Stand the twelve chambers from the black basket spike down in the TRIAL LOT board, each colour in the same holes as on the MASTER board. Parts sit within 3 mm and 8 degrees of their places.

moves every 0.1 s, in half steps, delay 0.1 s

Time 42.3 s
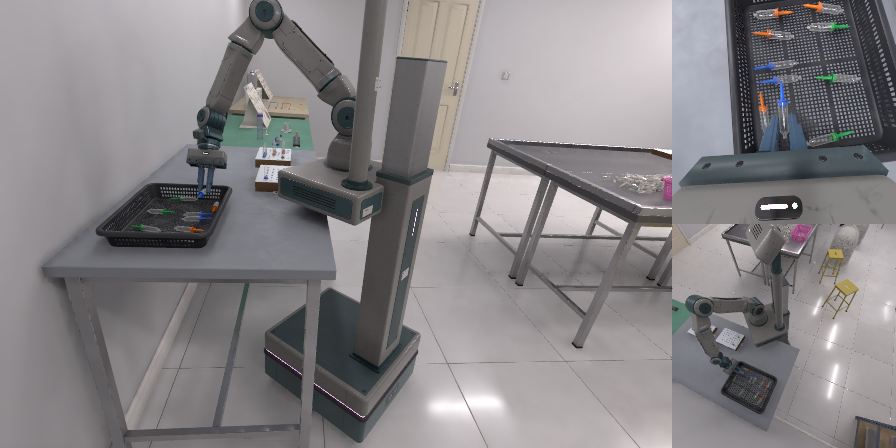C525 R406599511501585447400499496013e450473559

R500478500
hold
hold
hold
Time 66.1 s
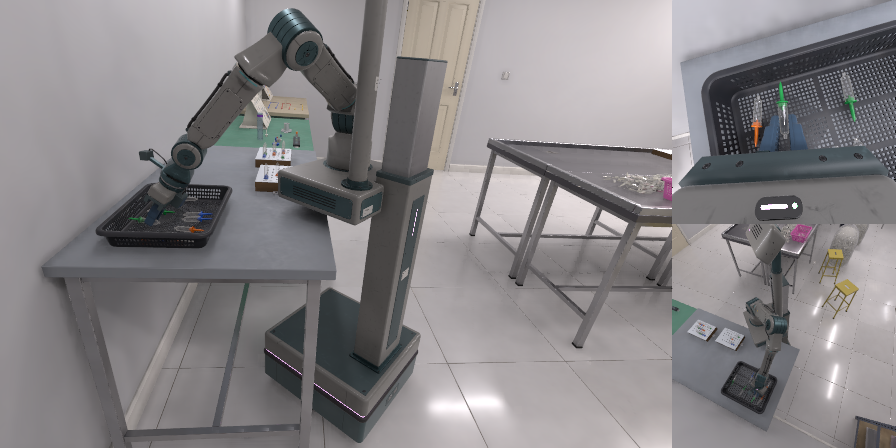C525 R385603465447585505510500600013e479489469

R502450500
R500476500
R500492500
hold
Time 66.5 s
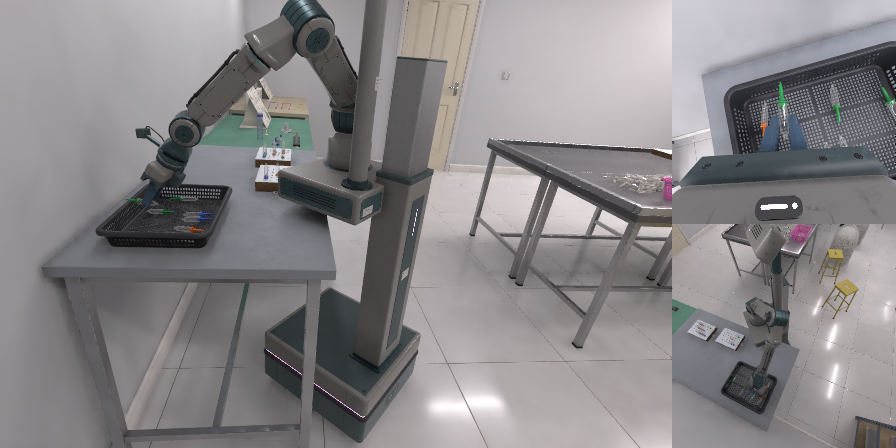C525 R385594465447585505510500600013e483486470

hold
R506494516
R512488536496502499500
R523478565485506494500
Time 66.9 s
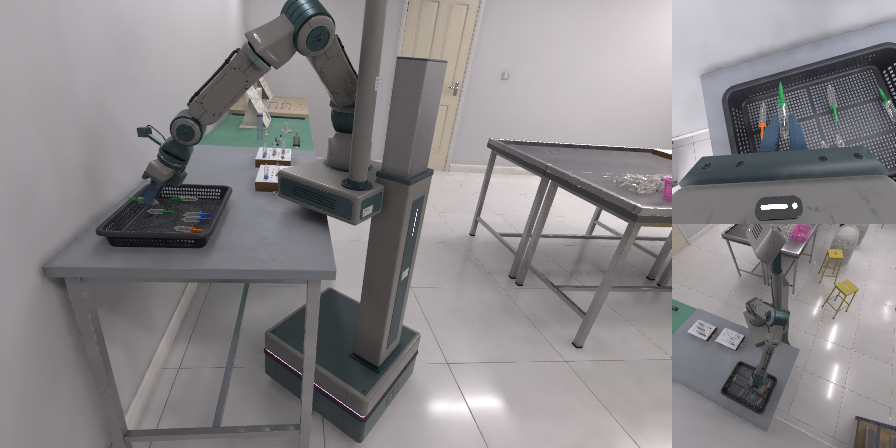C525 R386593469447585505510501599013e482482473

R531472584474510489500
R531468582468512488500
R526472570468512486500
R526478562471512484500e465450640
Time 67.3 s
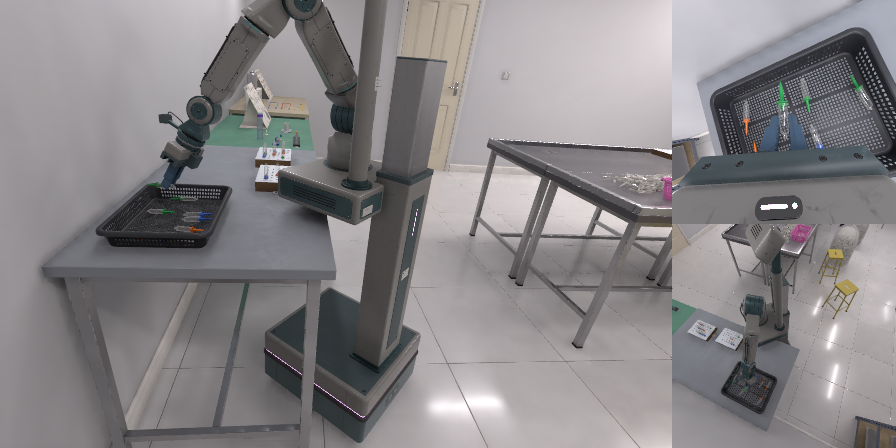C525 R393587485454589491520520596013e472464502

R526480562471514484500e478462629
R530478563469514482500e488470623
R530478563470514480500
R532480568468514478500
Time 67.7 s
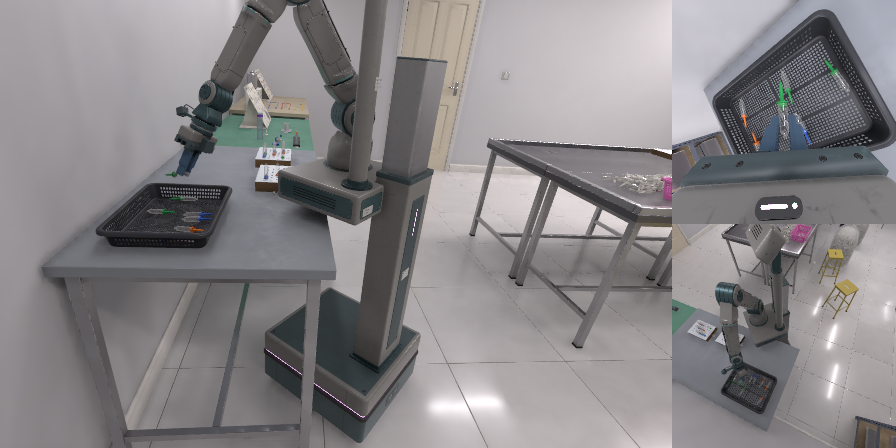C525 R399583498464590476533536587013e469457528

R538480578465516475500
R546478590463520468500
R550478597460520463500
R554482598461520459500
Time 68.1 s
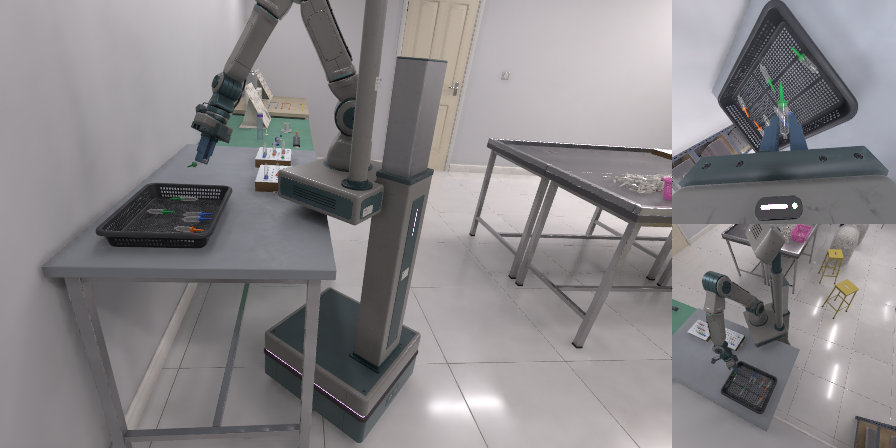C525 R408578516478587456553549569013e472455543

R553484600464520456500
R555484600466518454500
R560488599468516453500
R562490600471516450500
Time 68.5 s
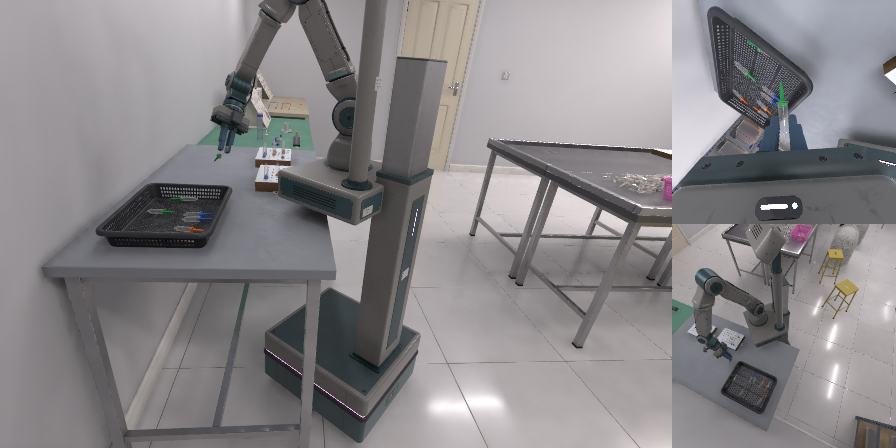C525 R420574536496577436576543548013e470457554

R562492600472514448500
R562496598474512446500
R566500597477510445500
R565510595480508448500
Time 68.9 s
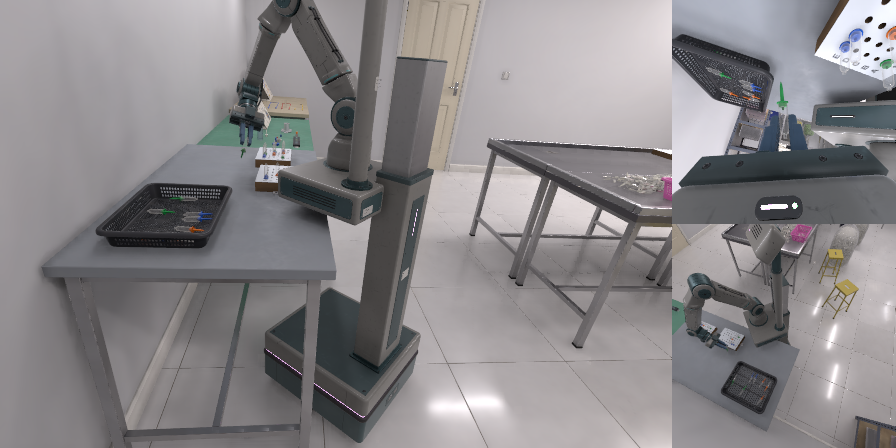C525 R433572557515561422592519533013e462465567

R563528592485506455500
R551548575490504467500e451570556
R530564545494500482500e455564540
R512564517
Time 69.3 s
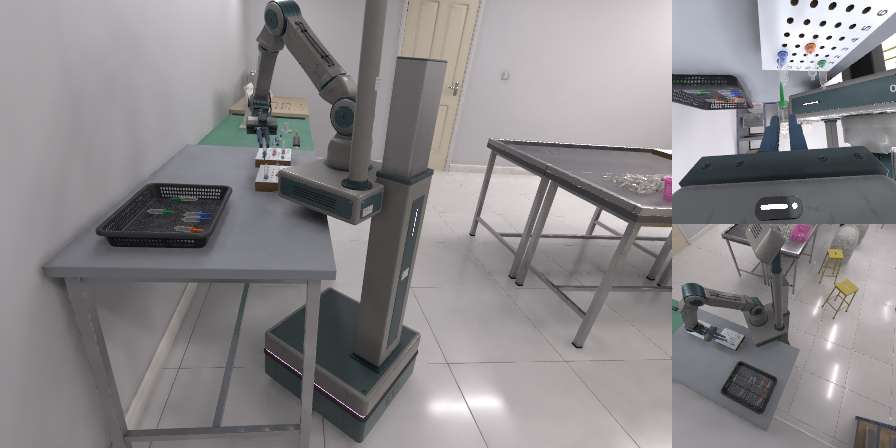C525 R443581572526548416596500529013e453478579

R503548505
R502526500502500499500
R500512498
hold
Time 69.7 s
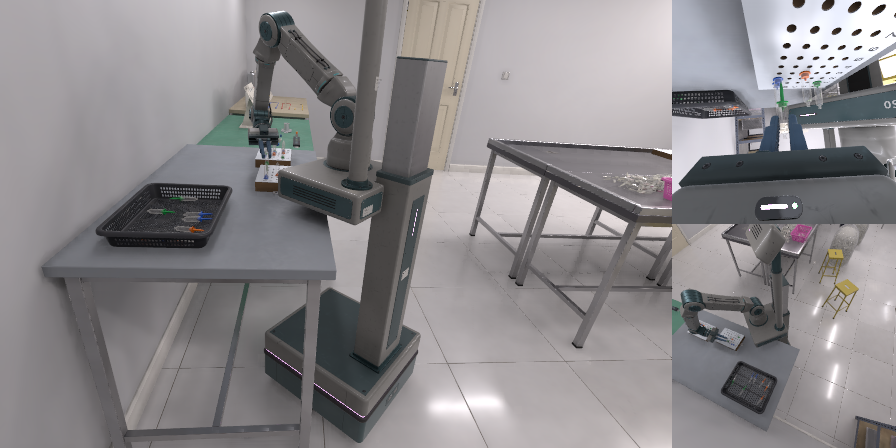C525 R443588572527549417596498529013e450483582

R500500500
hold
hold
R500506500
R500512502500500502500
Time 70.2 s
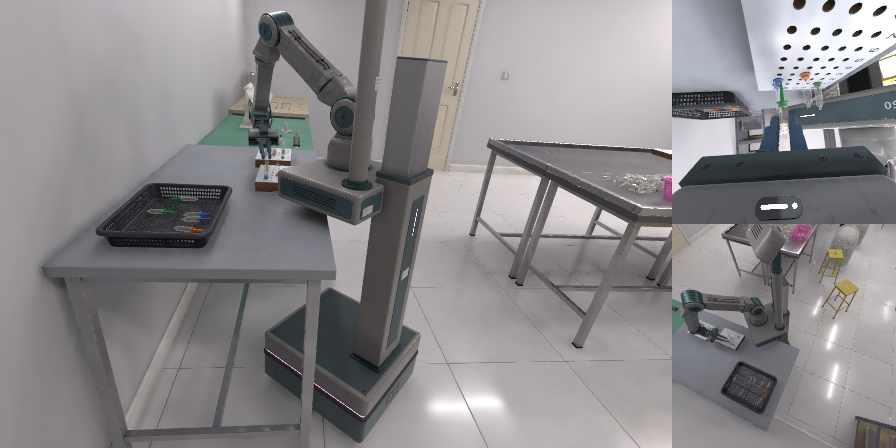C525 R443589572527549417596498530013e450483582

R500522502
R500532502500500502500
R500536500
R500534500
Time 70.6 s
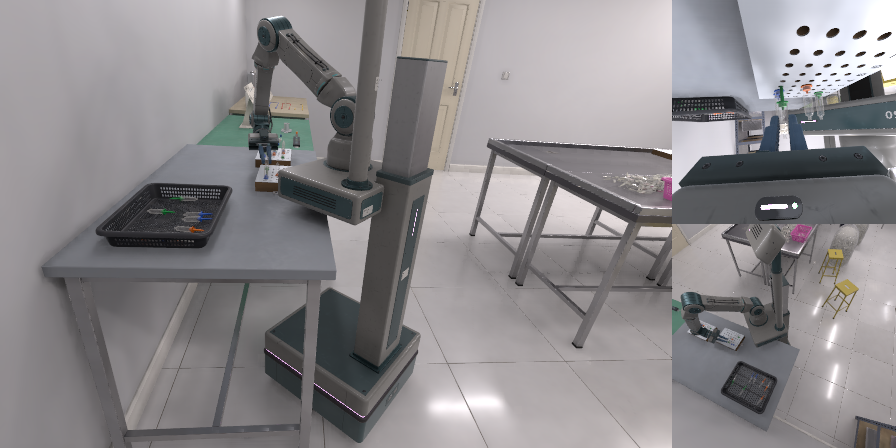C525 R443595573526549417595499530013e448488584

R500526500
R500518500
hold
hold
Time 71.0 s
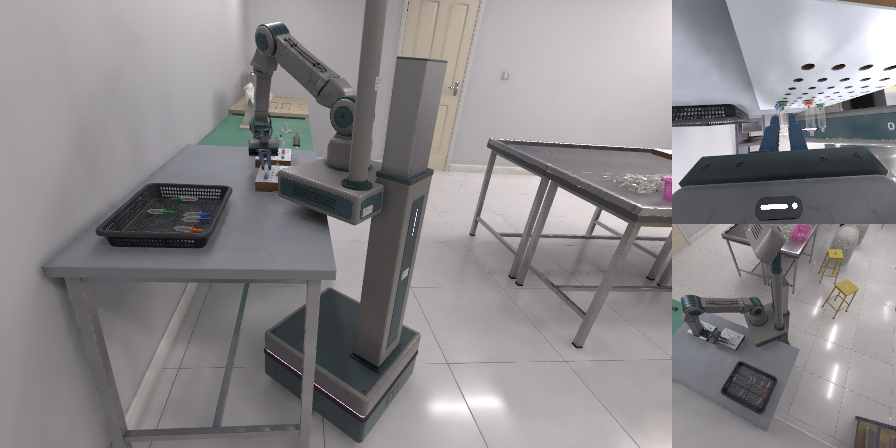C525 R443599572526549417596500530013e446491586

R500500500500500500515
R500500500500500500509
hold
R500500500
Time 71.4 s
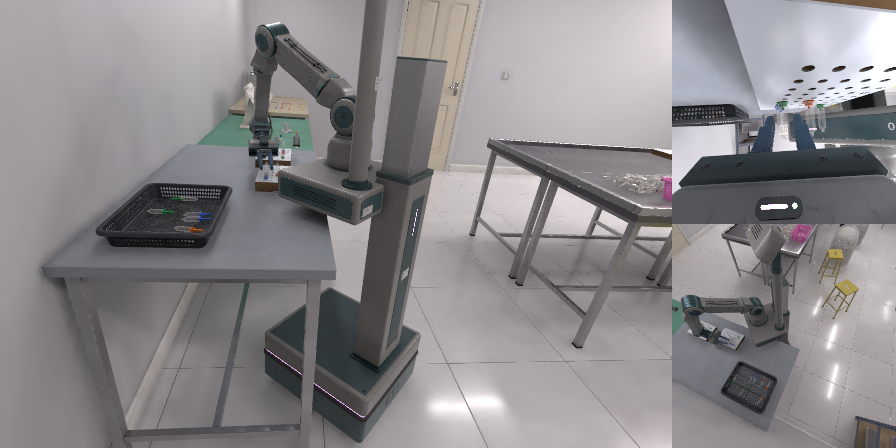C525 R443599572526548417596500530022e446491586

hold
hold
R500482500
R500460498500498502500
R497430489500494506500
